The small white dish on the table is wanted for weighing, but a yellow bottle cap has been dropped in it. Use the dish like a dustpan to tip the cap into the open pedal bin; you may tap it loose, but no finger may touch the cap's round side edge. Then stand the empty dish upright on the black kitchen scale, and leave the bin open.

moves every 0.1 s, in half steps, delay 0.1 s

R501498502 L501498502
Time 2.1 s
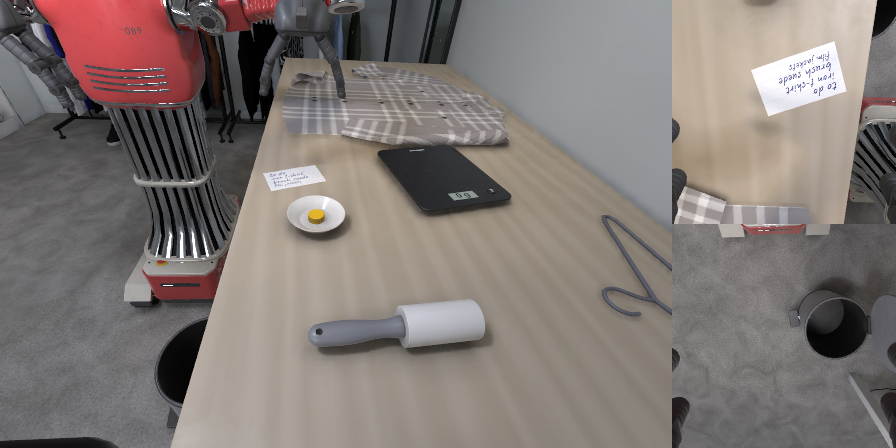C540 R374550382500600500600500505126t518426647i518574647m482574647r482426647e296504404 L487549407500600500400500495126t518574647i518426647m482426647r482574647e507513484

L502504486502500499500t500496500i500504500m500504500r500496500
L503514461506502499500t500495500i500505500m500505500r500495500e489482459
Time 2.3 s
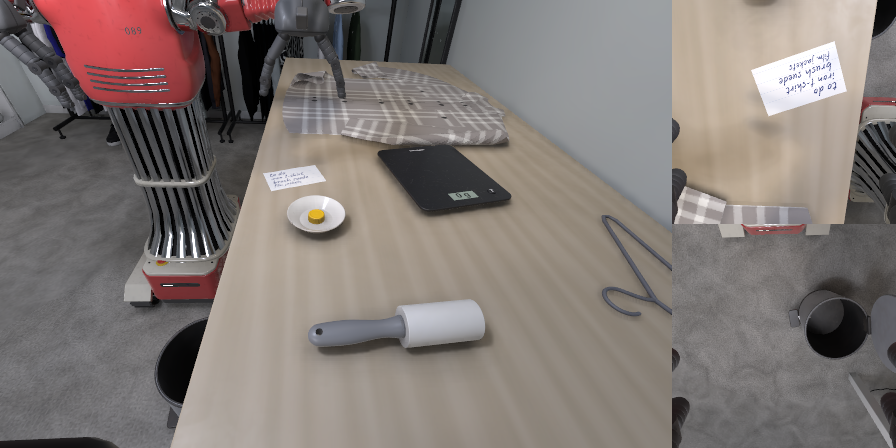C540 R374551383500600500600500505126t518426647i518574647m482574647r482426647e296504404 L488550406500600501400500495126t518573647i518427647m482427647r482573647e507512483

R498496501 L505524436509506500500t500499501i500502501m500502501r500498501e481476432
L506536415512506501500t500490503i500515504m500515504r500485504
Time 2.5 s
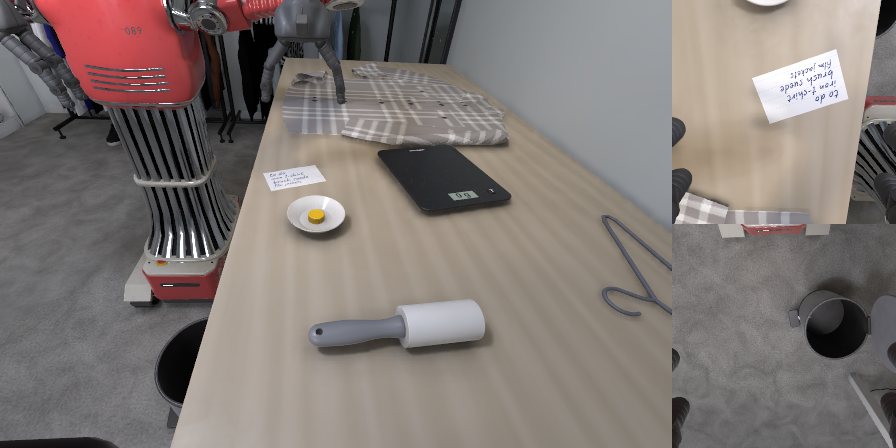C540 R374551383500600500600500505126t518426647i518574647m482574647r482426647e296504404 L488553400500600504400500497124t518570647i518430647m482430647r482570647e505509476

L508542405513506500500t500499500i500501500m500501500r500499500
L508546405513506500500t500496501i500507502m500507502r500493502
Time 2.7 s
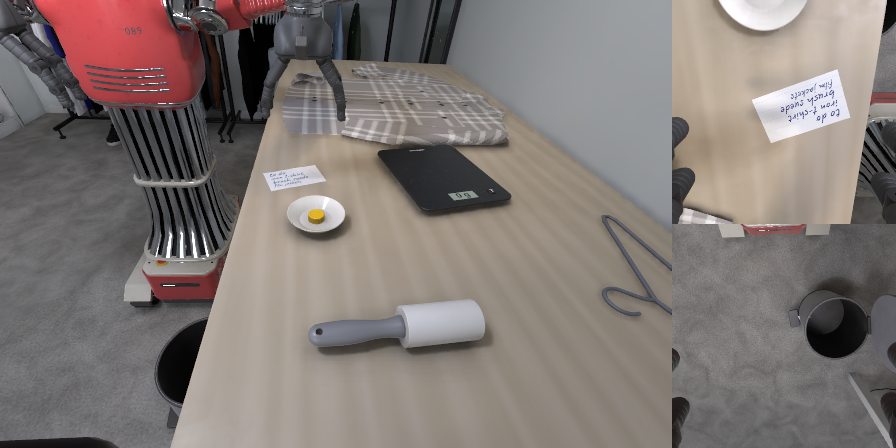C540 R374550383500600500600500505126t518426647i518574647m482574647r482426647e296504404 L489557390500600510400500499112t518565649i518437649m482437649r482563649e501506465

L510550404513506498500t500488502i500520502m500520502r500480502
L509552407513506498500t500502499i500496498m500496498r500504498
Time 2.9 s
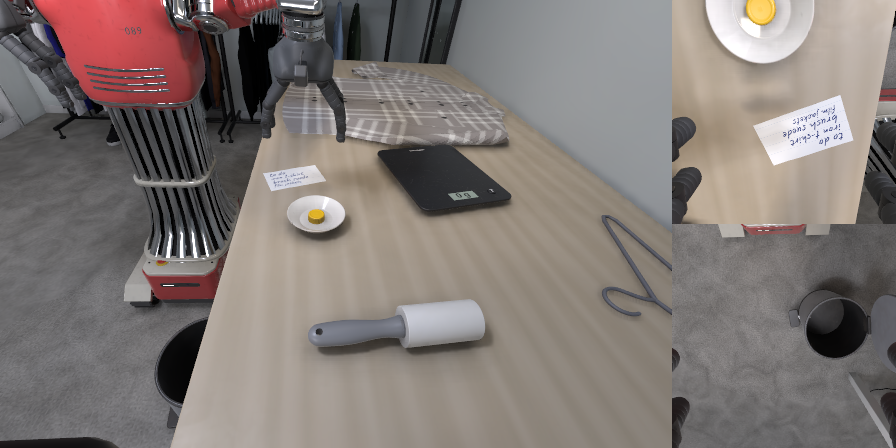C540 R374550382500600500600500505126t518426647i518574647m482574647r482426647e296504404 L490563380500599516400500501109t518564649i518439650m482439650r482561650e495505453

L508552414511506499500t500497500i500504500m500504500r500496500
L508550428508506498500t500509497i500485496m500485496r500515496
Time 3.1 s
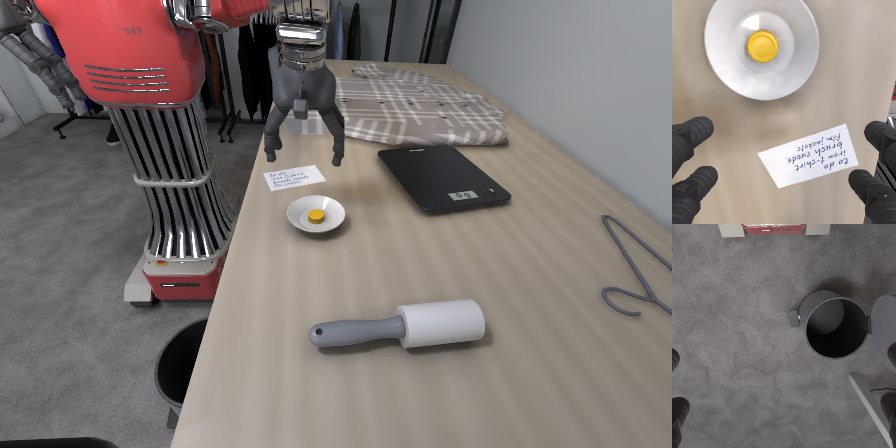C540 R374550382500600500600500505126t518426647i518574647m482574647r482426647e296504404 L491569371500598520400499503107t518564649i518440649m482440649r482560649e487507441

L508548437505506497500
L505540451505504497500
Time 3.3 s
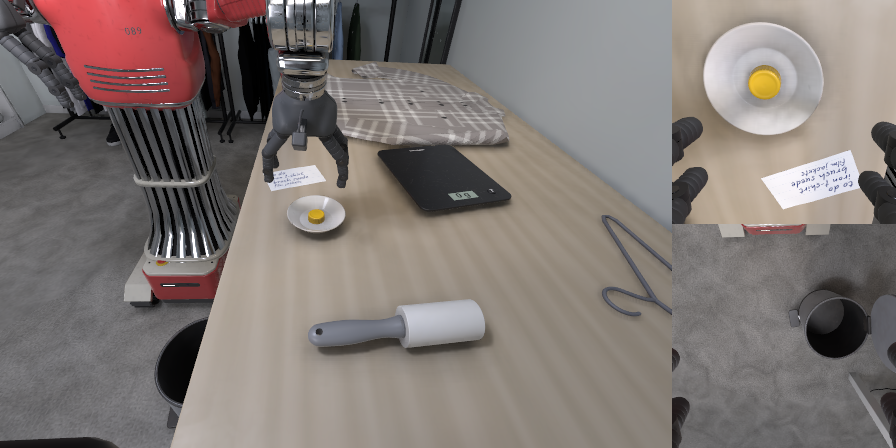C540 R374550382500600500600500505126t518426647i518574647m482574647r482426647e296504404 L492575364501597523400499505115t518567647i518435648m482435648r482565648e479511431

L503532461504502498500
L503524470504502498500
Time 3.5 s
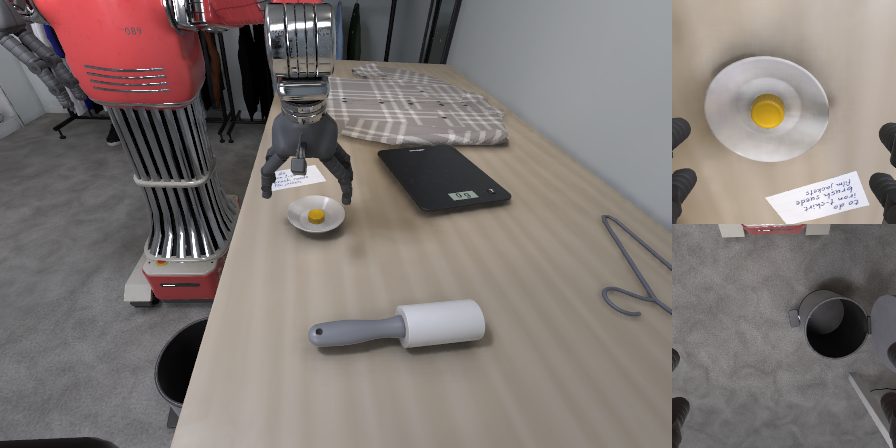C540 R374550382500600500600500505126t518426647i518574647m482574647r482426647e296504404 L493579359501597525400499506120t518568647i518432647m482432647r482568647e472516424

L502512486
hold
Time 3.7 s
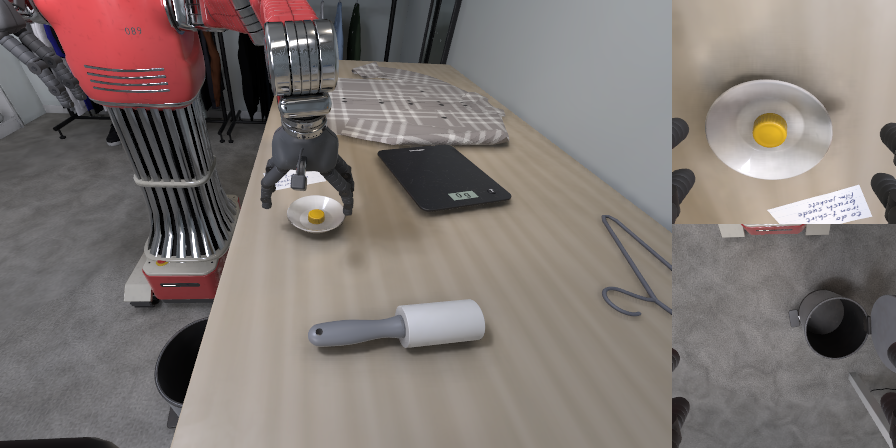C540 R374550382500600500600500505126t518426647i518574647m482574647r482426647e296504404 L493581357501596527400500507121t518569647i518432647m482432647r482568647e467520420

hold
hold
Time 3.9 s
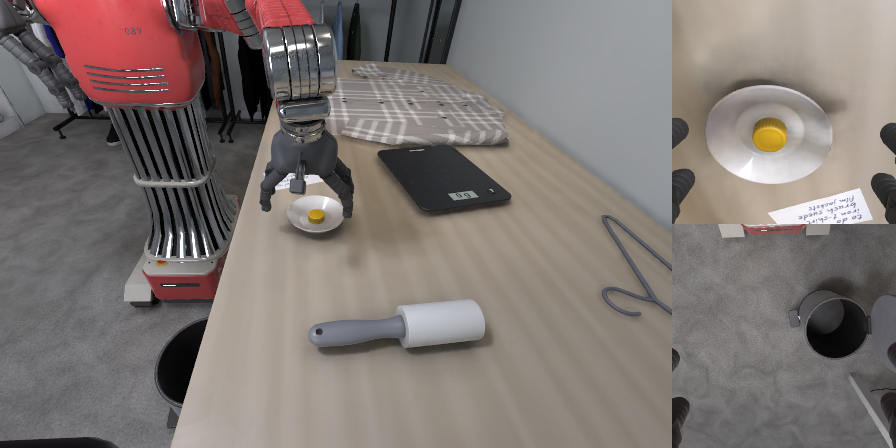C540 R374550383500600500600500505126t518426647i518574647m482574647r482426647e296504404 L493580357502596526400500507121t518569647i518432647m482432647r482568647e467520420

hold
hold
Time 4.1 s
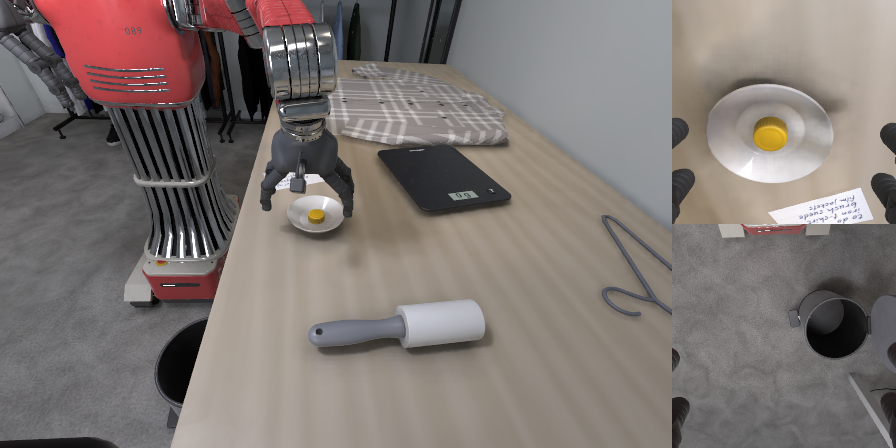C540 R374550382500600500600500505126t518426647i518574647m482574647r482426647e296504404 L493581357502596526400500507121t518569647i518432647m482432647r482568647e467520420

L502494504
L499492503
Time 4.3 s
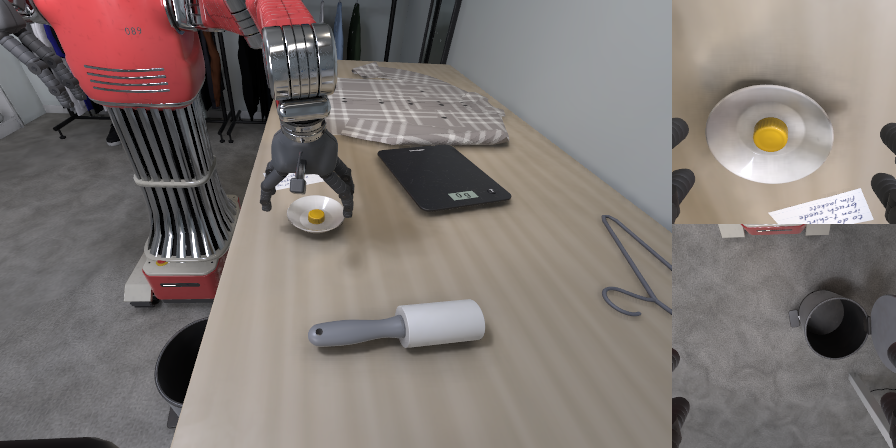C540 R374550383500600500600500505126t518426647i518574647m482574647r482426647e296504404 L493580357502596526400500507121t518569647i518432647m482432647r482568647e467520420

L499494503
hold
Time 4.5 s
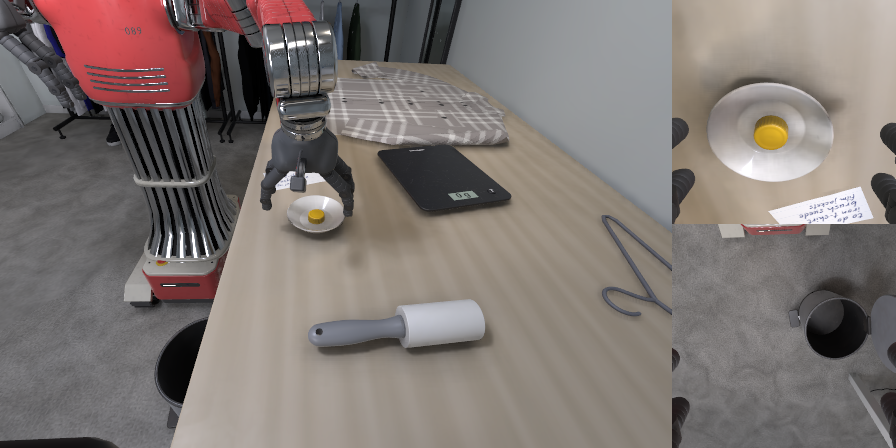C540 R374550383500600500600500505126t518426647i518574647m482574647r482426647e296504404 L493580357502596526400500507121t518569647i518432647m482432647r482568647e467520420

hold
L511510510
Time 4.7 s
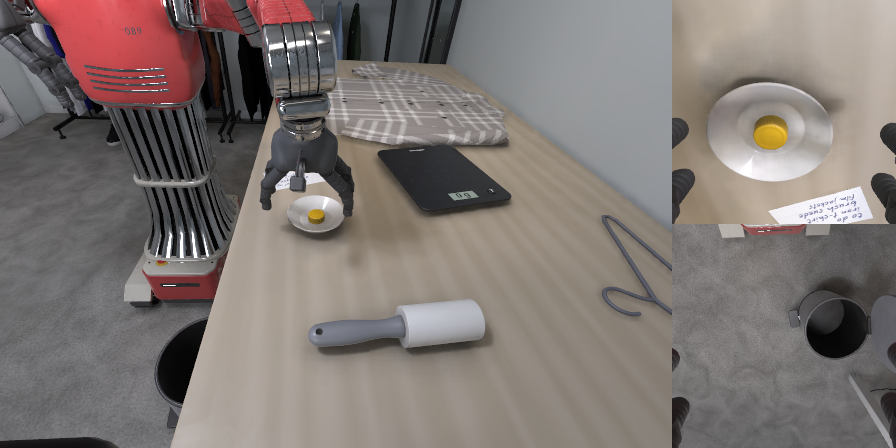C540 R374550383500600500600500505126t518426647i518574647m482574647r482426647e296504404 L493580357502596526400500507121t518569647i518432647m482432647r482568647e467519420

L521526517
L518536520
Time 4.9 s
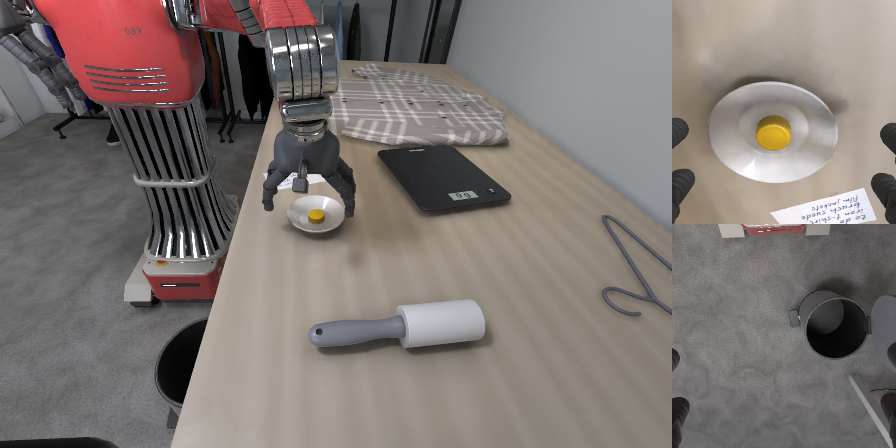C540 R374550383500600500600500505126t518426647i518574647m482574647r482426647e296504404 L495583359502596526400500507121t518569647i518432647m482432647r482568647e470520422

L509538518
L501532515
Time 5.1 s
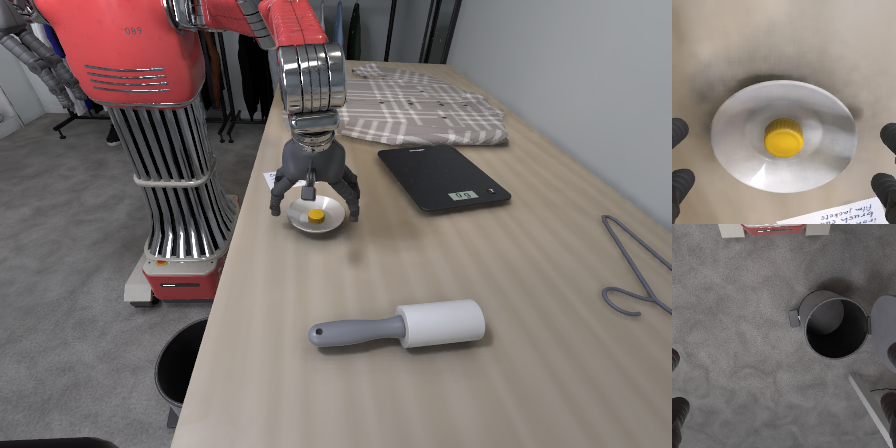C540 R374550383500600500600500505126t518426647i518574647m482574647r482426647e296504404 L496587361502596526400500507121t518569647i518432647m482432647r482568647e473521424

L500526513
L499512507
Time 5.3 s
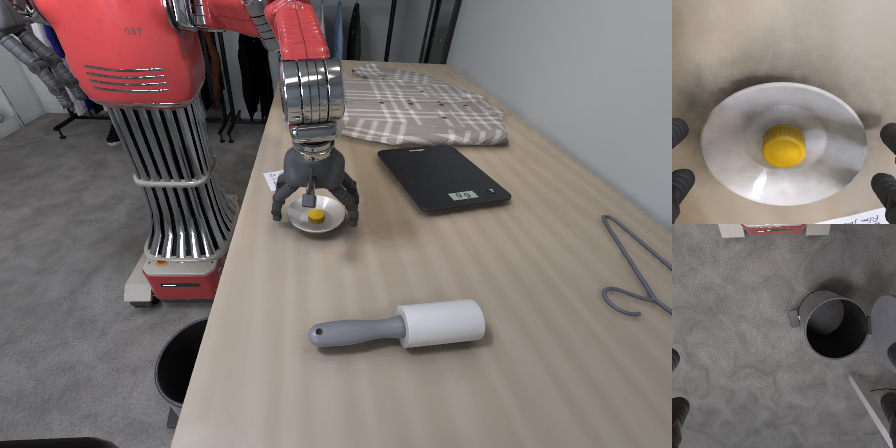C540 R374550383500600500600500505126t518426647i518574647m482574647r482426647e296504404 L496590362502596526400500507121t518569647i518432647m482432647r482568647e475522425

hold
hold
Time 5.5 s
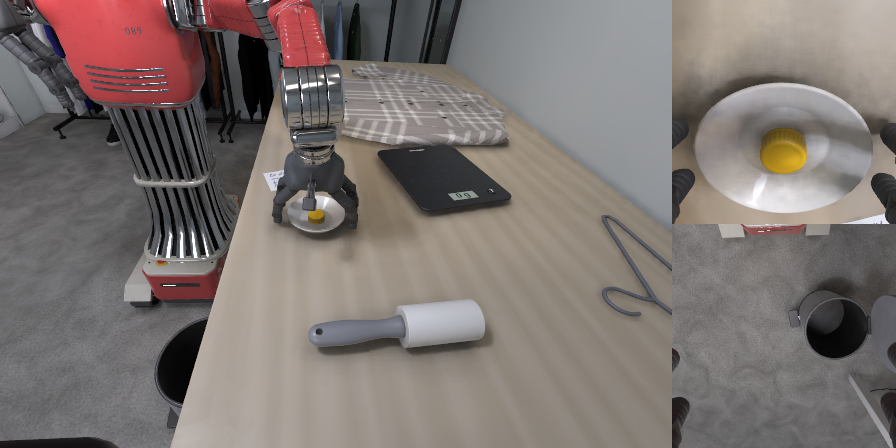C540 R374550382500600500600500505126t518426647i518574647m482574647r482426647e296504404 L496591362502596526400500507121t518569647i518432647m482432647r482568647e475522426

L501496502
hold
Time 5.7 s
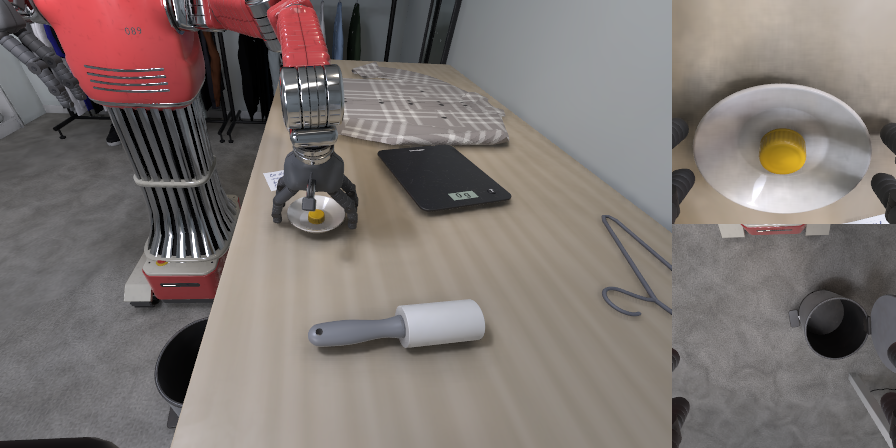C540 R374550382500600500600500505126t518426647i518574647m482574647r482426647e296504404 L496591362502596526400500507121t518569647i518432647m482432647r482568647e475522426

hold
L500498500t500496500i500504500m500504500r500496500
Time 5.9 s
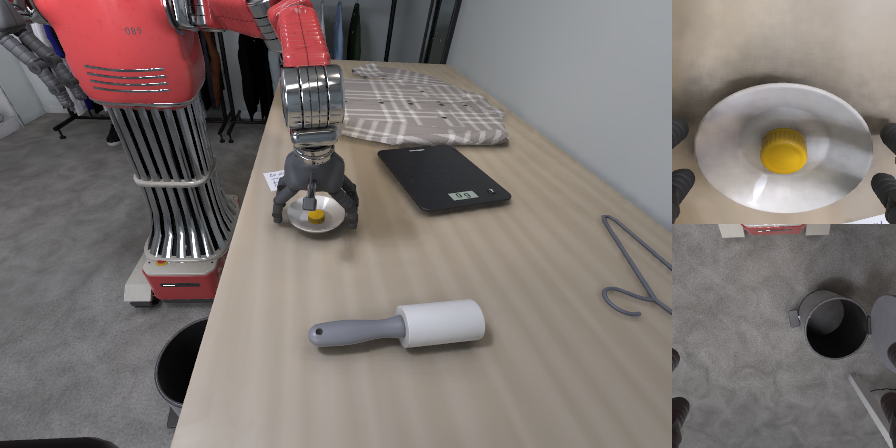C540 R374550383500600500600500505126t518426647i518574647m482574647r482426647e296504404 L496591362502596526400500507121t518569647i518432647m482432647r482568647e475522426

Lt500492500i500507500m500507500r500493500
Lt500490500i500510500m500510500r500490500
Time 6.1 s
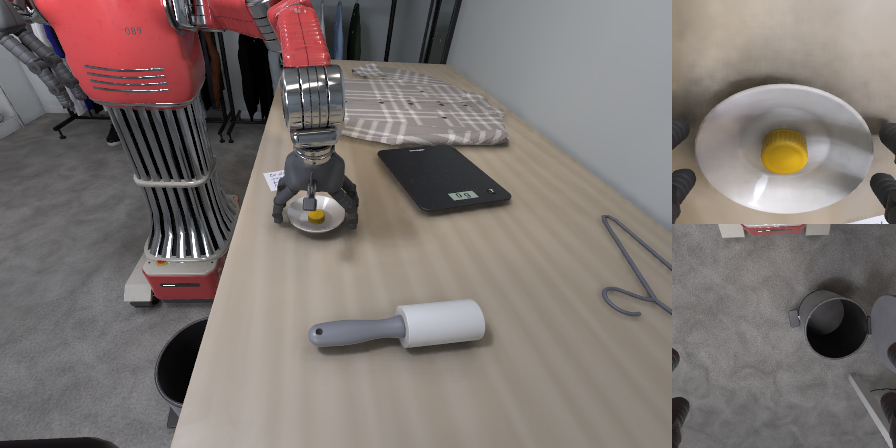C540 R374550382500600500600500505126t518426647i518574647m482574647r482426647e296504404 L496591362502596526400500507113t518565647i518435647m482435647r482565647e475522425

L499498503t500490500i500510500m500510500r500490500
Lt500493500i500511500m500511500r500489500
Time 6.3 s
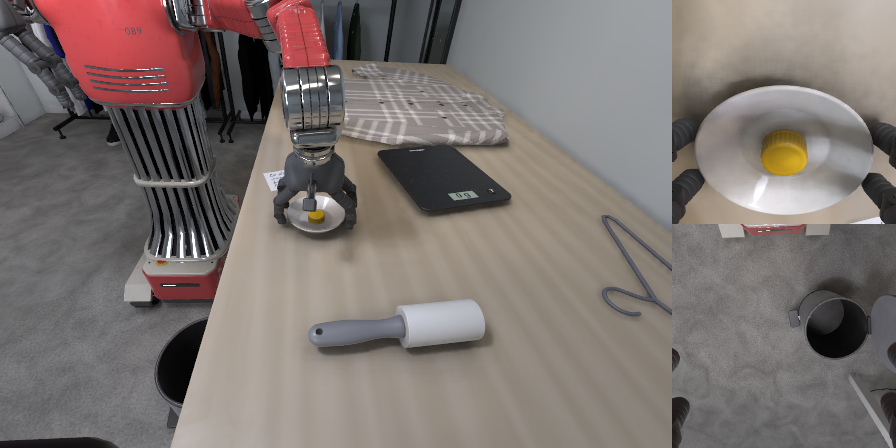C540 R374550383500600500600500505126t518426647i518574647m482574647r482426647e296504404 L496591362502596526400500507101t518558647i518441647m482441647r482559647e475522425

Lt500495500i500511500m500511500r500489500
L501496502t500505500i500503500m500502500r500497500
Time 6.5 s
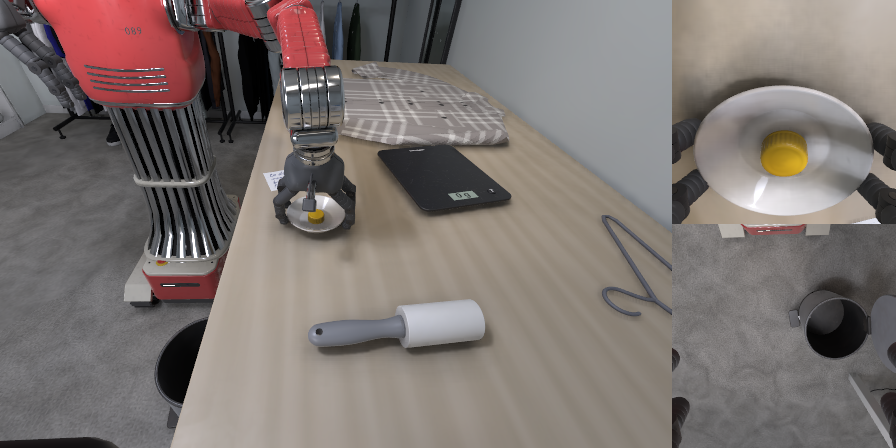C540 R374550382500600500600500505126t518426647i518574647m482574647r482426647e296504404 L496592362502596526400500507098t518557647i518443646m482444646r482557646e475522426

Lt500500501i500508501m500507501r500491501
Lt500494501i500514501m500513501r500484501
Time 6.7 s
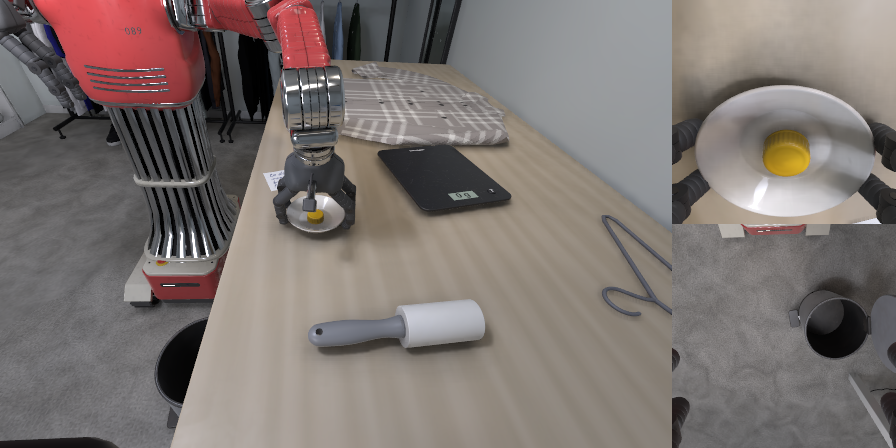C540 R374550383500600500600500505126t518426647i518574647m482574647r482426647e296504404 L496592362502596526400500507100t518560647i518444646m482444646r482557646e475522426

L501494502t500491501i500517501m500517501r500481501
L499484503t500493501
